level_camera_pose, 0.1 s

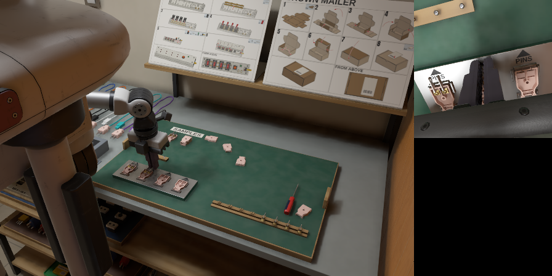R -167 654 883, 6 99 10, 90 -1 -43, 5. Base. Camera 1505, 0 54 84, 100 0 0
R458664471506599510590499457005 B500500500

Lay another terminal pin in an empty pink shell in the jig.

R459661470506599510590499457012
